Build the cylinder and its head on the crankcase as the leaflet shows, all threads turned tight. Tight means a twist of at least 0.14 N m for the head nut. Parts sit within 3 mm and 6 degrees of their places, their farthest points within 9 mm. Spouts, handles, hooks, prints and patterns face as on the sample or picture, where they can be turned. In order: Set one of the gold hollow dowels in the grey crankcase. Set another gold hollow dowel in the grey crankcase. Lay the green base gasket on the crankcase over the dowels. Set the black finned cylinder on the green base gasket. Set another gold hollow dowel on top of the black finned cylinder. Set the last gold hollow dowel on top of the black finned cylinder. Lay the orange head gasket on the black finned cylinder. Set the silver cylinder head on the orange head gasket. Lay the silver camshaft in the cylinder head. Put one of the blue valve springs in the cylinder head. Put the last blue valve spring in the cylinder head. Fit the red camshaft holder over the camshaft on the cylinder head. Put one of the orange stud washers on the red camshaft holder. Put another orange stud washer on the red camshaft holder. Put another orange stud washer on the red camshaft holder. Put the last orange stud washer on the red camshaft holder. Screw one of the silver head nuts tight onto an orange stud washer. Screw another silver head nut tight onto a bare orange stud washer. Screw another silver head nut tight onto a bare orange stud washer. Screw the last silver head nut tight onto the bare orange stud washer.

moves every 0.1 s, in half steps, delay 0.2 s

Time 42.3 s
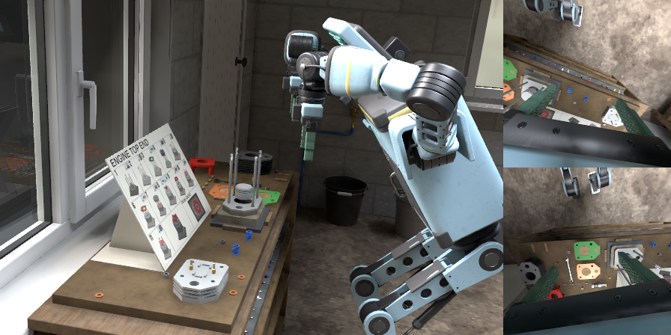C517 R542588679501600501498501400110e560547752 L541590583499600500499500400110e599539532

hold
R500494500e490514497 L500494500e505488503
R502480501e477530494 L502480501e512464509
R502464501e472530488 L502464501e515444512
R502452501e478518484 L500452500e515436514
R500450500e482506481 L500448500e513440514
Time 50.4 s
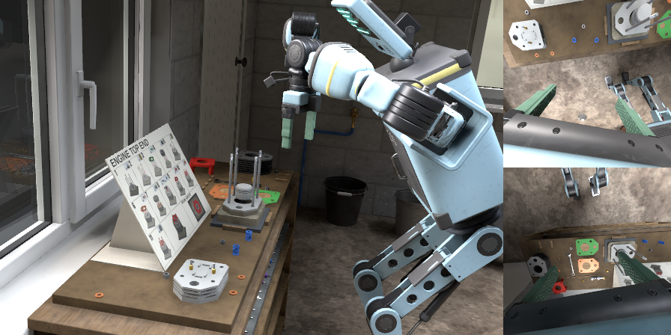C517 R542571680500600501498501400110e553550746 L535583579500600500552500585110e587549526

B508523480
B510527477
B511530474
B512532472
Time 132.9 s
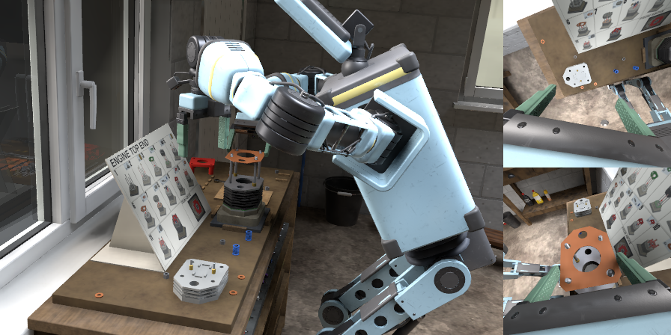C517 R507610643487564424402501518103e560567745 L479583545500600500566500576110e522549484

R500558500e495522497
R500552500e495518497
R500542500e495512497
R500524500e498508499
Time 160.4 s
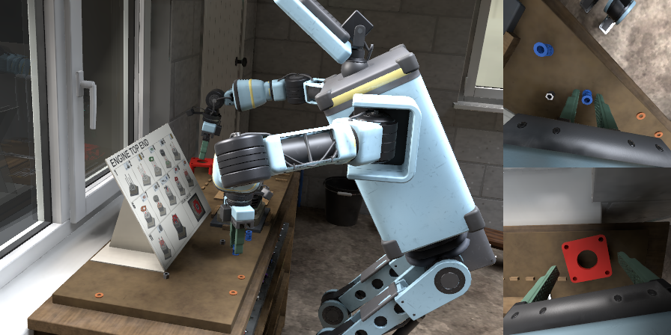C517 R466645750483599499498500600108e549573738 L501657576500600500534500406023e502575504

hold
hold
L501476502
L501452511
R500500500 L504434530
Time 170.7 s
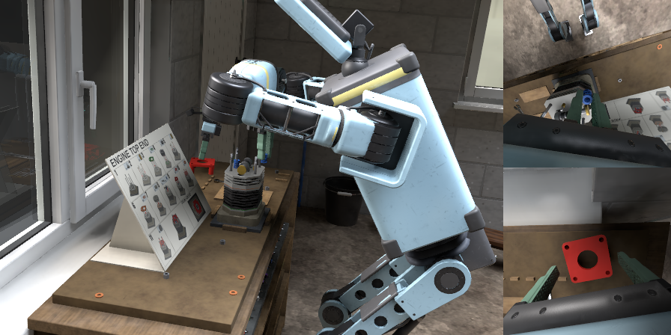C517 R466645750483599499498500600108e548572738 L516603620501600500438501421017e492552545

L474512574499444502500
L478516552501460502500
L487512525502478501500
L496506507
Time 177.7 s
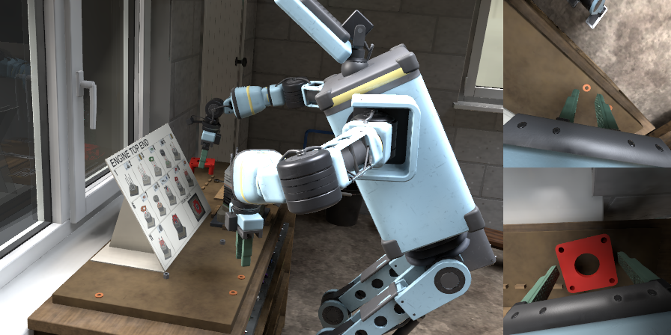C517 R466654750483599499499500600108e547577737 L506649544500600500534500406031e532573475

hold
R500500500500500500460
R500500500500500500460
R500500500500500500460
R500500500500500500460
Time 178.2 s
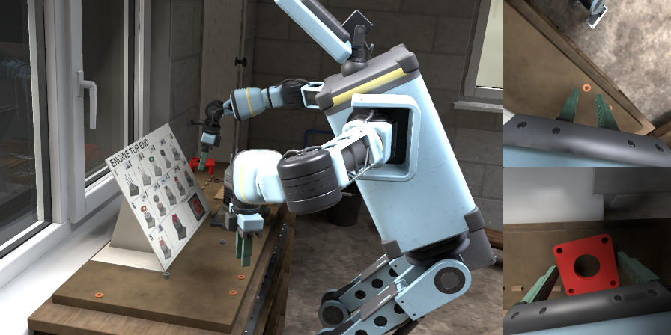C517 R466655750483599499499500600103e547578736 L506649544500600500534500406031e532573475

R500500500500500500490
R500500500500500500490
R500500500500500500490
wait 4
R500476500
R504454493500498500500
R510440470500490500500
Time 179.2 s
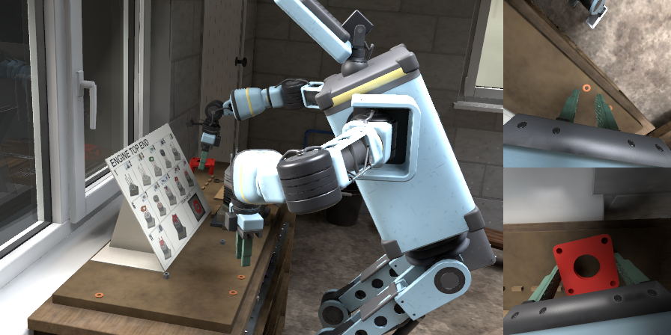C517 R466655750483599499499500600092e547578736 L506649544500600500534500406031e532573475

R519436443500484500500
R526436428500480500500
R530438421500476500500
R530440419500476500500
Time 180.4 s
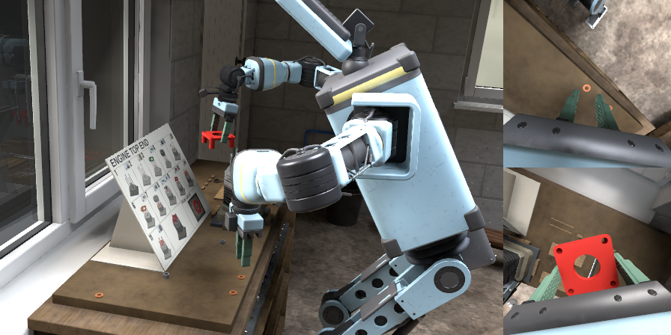C517 R482616706485599493455500590092e559559744 L506649544500600500534500406031e532572475

R532444413500472500500e482466483
R533454409500470500500
R534462406501466498500
R534474404498462499500
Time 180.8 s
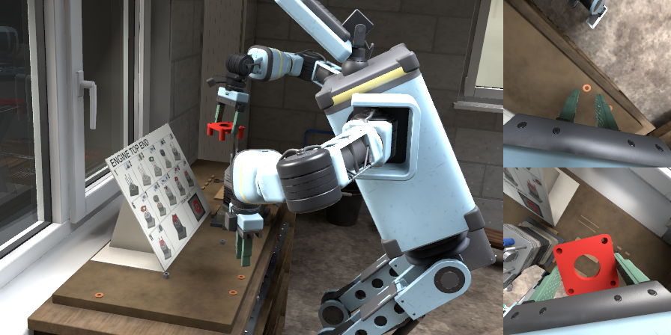C517 R489604687486598489438500579092e557553742 L506650544500600500534500406031e532573475

R535484400498458499500
R535492400500456500500e458484464
R535496400500454500500e454484456
R535498400498454499500e451490452
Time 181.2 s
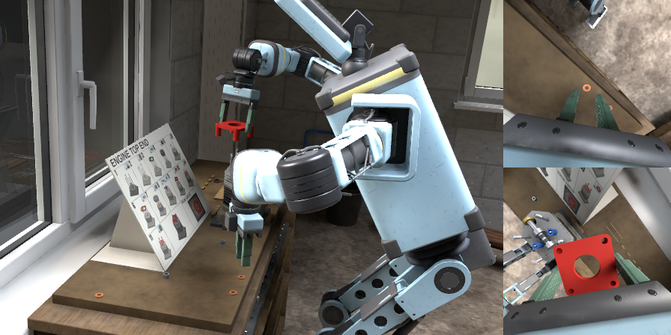C517 R497599666491599486418500557092e549549736 L506649544500600500534500406031e532573475

R534498406498456499500e452490448
R527500424500466500500
R518500447500476500500
R512498472498486499500
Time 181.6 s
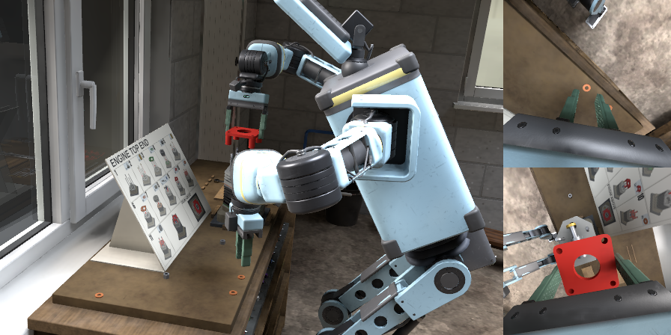C517 R504598645496599483404501527092e539546726 L506649544500600500534500406031e532573475

R504498493
hold
hold
R498514499
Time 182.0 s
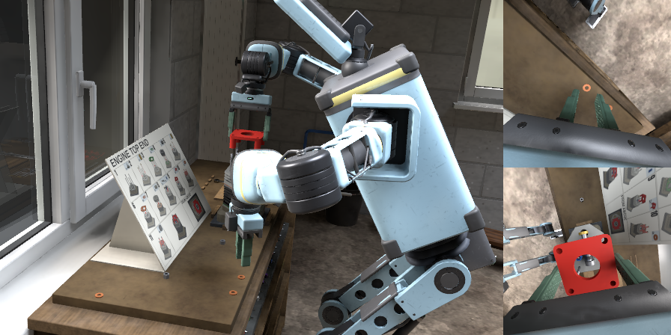C517 R506598640498598482402501518092e535546721 L506649544500600500534500406031e532573475

R498526499502502501500
R499528502
R500524500
R500514500
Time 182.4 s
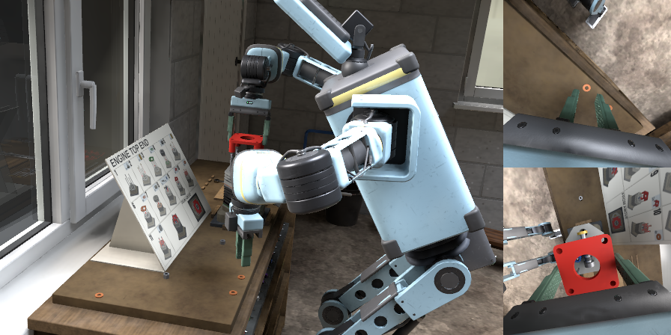C517 R506602640497599483402500519092e535547721 L506649544500600500534500406031e532573475

hold
hold
R500516500
R500536500
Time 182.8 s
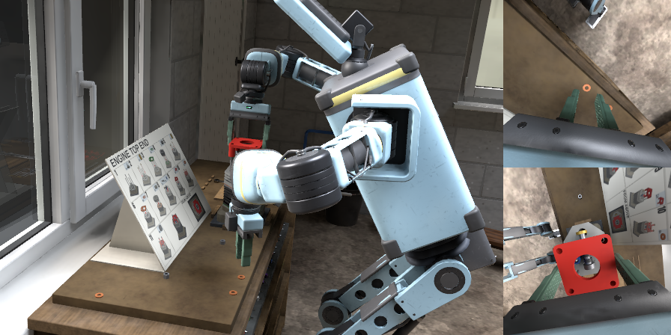C517 R506605640497599483402500519092e534549721 L506649544500600500534500406031e532573475

R500544500
R500540500
R500532500e498512501
R500522500e498506499
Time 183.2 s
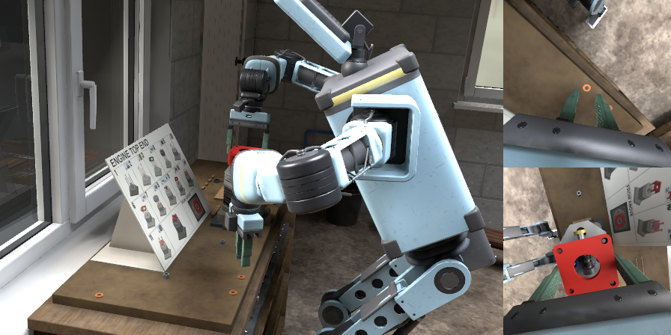C517 R506612640497599483402500519092e533552721 L506649544500600500534500406031e532573475

Re500500500
hold
hold
hold
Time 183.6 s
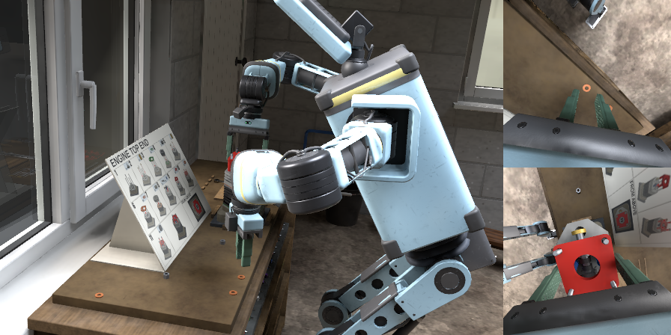C517 R506616640497599483402501519092e533554721 L506650544500600500534500406031e532573475

R500504500500500500512
hold
hold
hold
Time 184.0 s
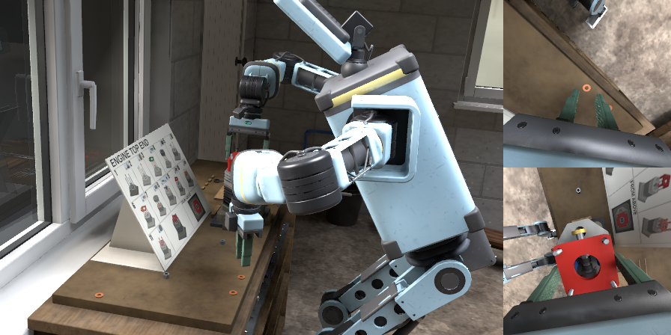C517 R506616640497599483402501519102e533554721 L506649544500600500534500406031e532573475

R500494500
R501476502
R502454509502506501500
R504438530504522499500
R506430553505538497460
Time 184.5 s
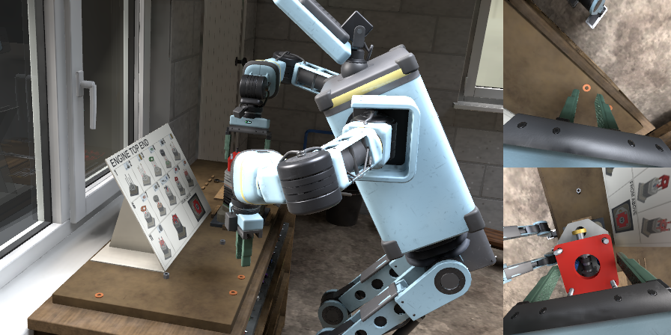C517 R506614640497599483402501519104e533553721 L506649544500600500534500406031e532573475

R504446578507546496460e551466543
R500470591507546496460e554480546
R493506595505538497460e552506547
R487538594505528497460e547528548
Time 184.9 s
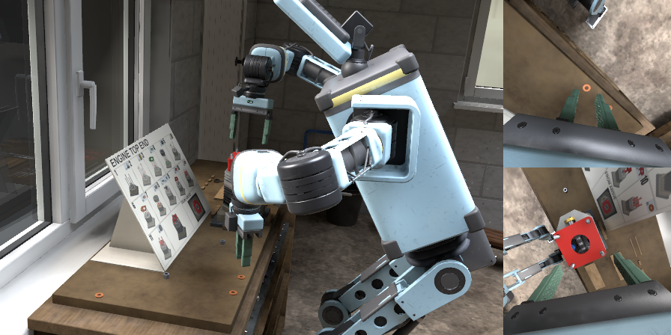C517 R507601651495599488410501543086e541546727 L506649544500600500534500406031e532573475

R485554593505522497472e544532543
R486556591502520499500
R484554589502520499500
R484556589503520497500
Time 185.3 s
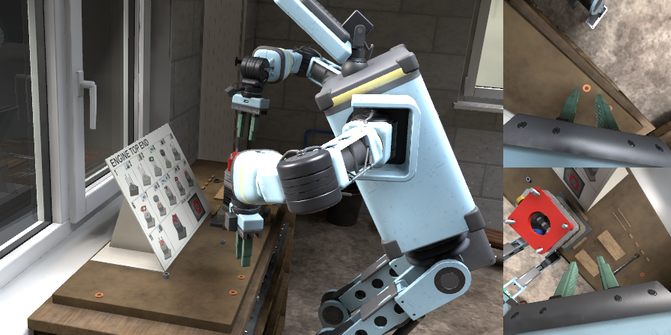C517 R505607672495600493422501563030e552550738 L506649544500600500534500406031e532573475

R484554589502520499500
R486556589504520499500
R486554589505520497500
R486554589503520497500e522518512
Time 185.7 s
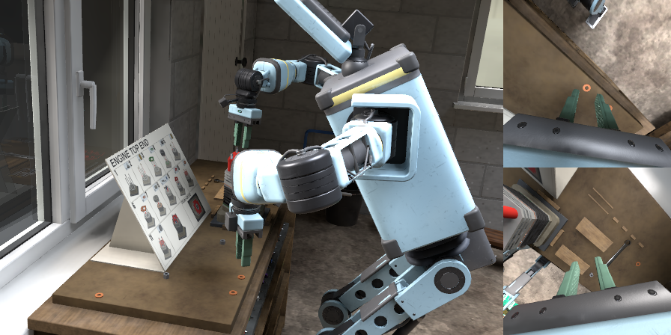C517 R501619691496600495433501574030e561558745 L506649544500600500534500406031e532573475

R484556589502520499500e520516510
R484554589502520499500e518518509
R486554589502520499500e507520504
R487554588502520499500
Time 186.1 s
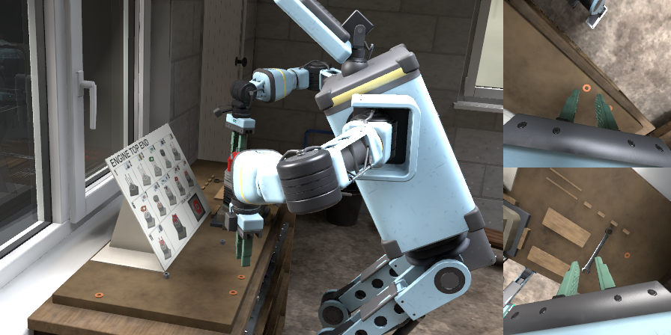C517 R498631711497600498445501583030e566562748 L506649544500600500534500406031e532573475

R487554588503520497500
R488552584501520496500
R489540565501516498500
R492528545502512501500
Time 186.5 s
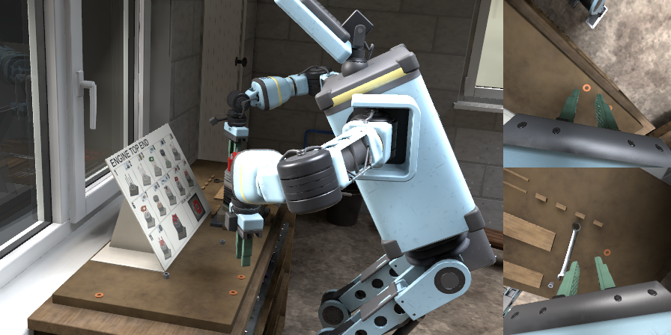C517 R495643730499600499458501591030e567567748 L506649544500600500534500406031e532573475

R496514524
hold
hold
hold
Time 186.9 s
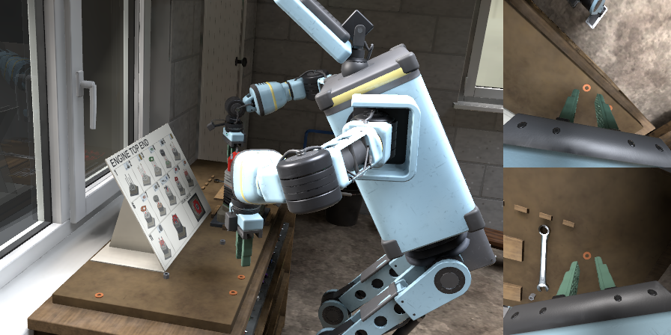C517 R494650741500600500467500594030e566570748 L506649544500600500534500406031e532573475

L500518500
L499534502
R500500500 L500538500
L498536499
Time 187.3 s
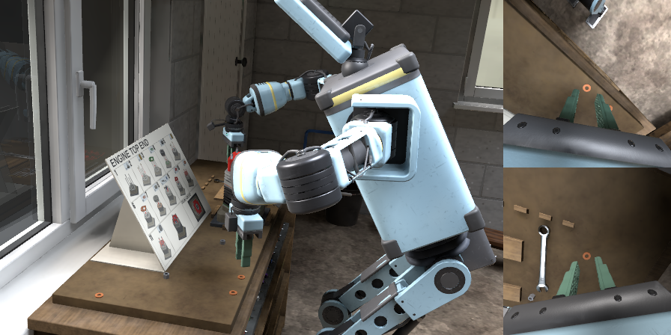C517 R494650741500600500467500594030e566570748 L506651544500600500534500406031e531573475

L500532500
L500526500
L500514500
hold
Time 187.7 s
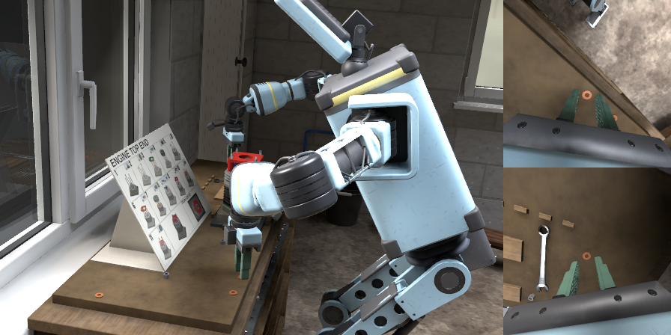C517 R494650741500600500467500594030e566570748 L506659544500600500534500406031e530576477

L500504500500500500483
hold
hold
hold
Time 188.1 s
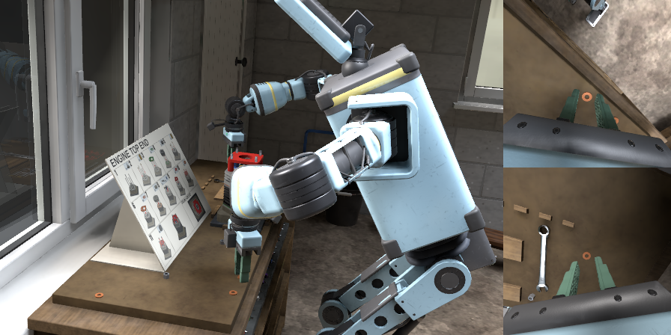C517 R494650741500600500467500594030e566570748 L506660544500600500534500406024e529577477

hold
L500504500501500498495
hold
hold
L500480506e499488498
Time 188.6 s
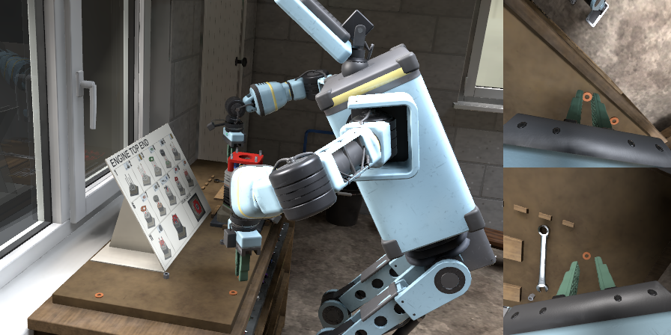C517 R494650741500600500467500594030e566570748 L505660544500600500534500406017e529577477

L500456516500498500500e494482500
L496440545500490500500e468482520
L493438573500482500500
L491436587500480500500
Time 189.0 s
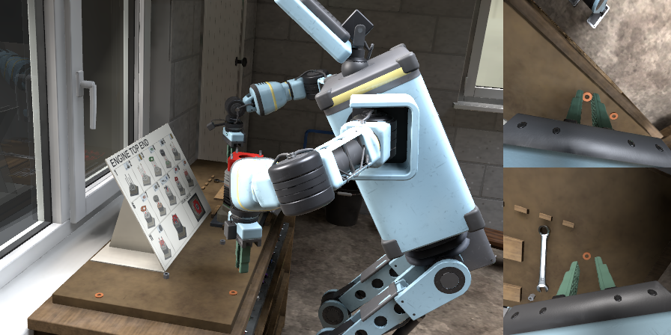C517 R494650741500600500467500594030e566570748 L505654547500600500536500407017e529575477

L493438589500480500500
L494438590500480500500
L492438591500480500500e433472579
L492438591500480500500e438464583
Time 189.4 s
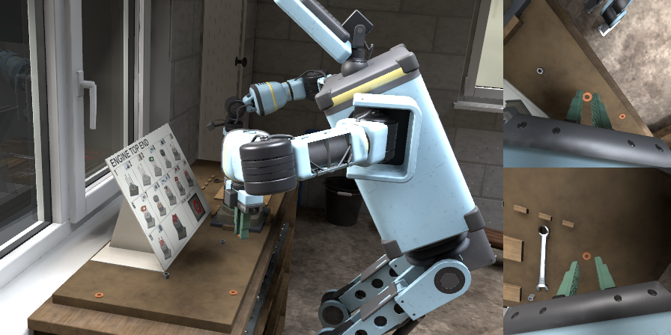C517 R494650741500600500467500594030e566570748 L504640566500600500549500413017e514572489

L491438589500480500500e447466587
L492438591501480498500e455468583
Re498492499 L492436591502480501500e464464586
L493440589502480501500e471466585
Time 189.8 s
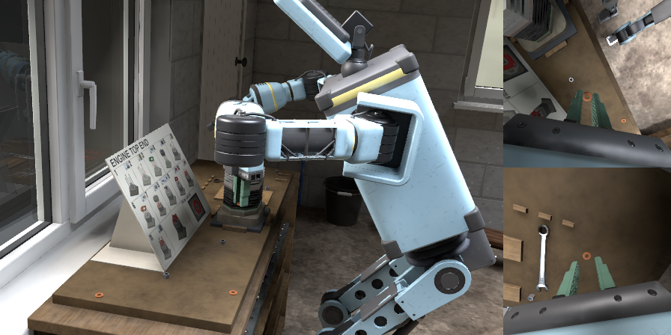C517 R494650741500600500467500594030e566570748 L502626586500600500562500422017e501565507

L490438591500480500500e477462587
L490440592500478500500e481466592
L487442594502478501500e490466591
L483456595502478501500e495472594
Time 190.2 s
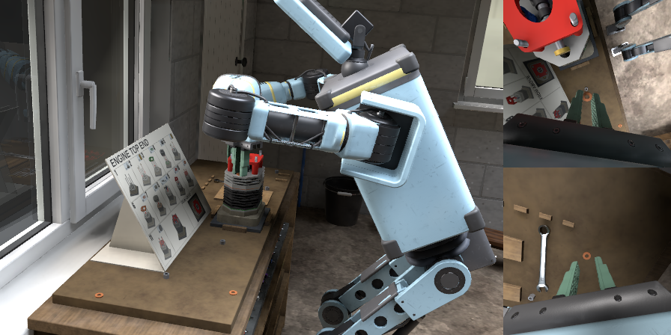C517 R493650741500600500467500594030e565569748 L500612607500600501574500432017e494557527

L476468595500478500500e499482595
L476482581500482500500e502490575
L478492558502486501500
L486498529
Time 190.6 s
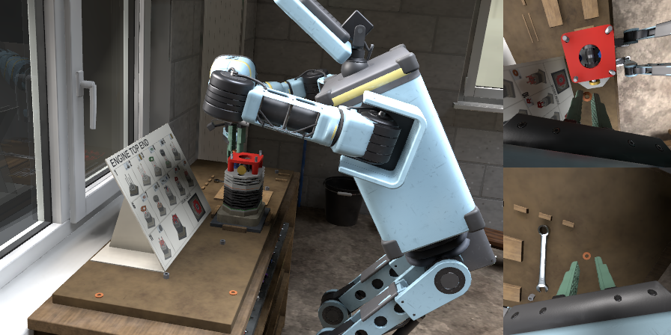C517 R494650741500600500467500594030e565569748 L496603627501600501584500446017e492551547

hold
L501502498
hold
hold
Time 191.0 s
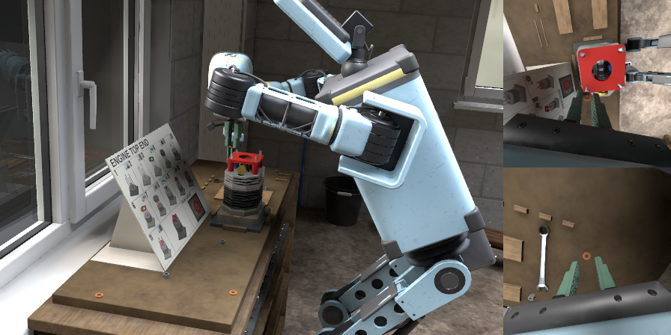C517 R494650741500600500467500594030e565570748 L493602633500600502586501450017e493550555

hold
L500514500502500499500
L500528500507500498500
L500530500505500497500
L500524500
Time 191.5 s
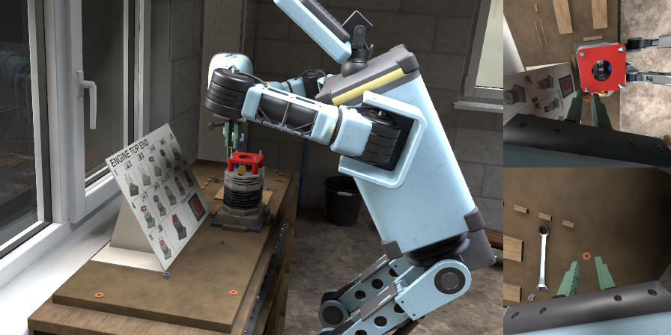C517 R494650741500600500467500594030e565570748 L493604633501600503586501449017e493551554

L500514500
hold
hold
L500510500
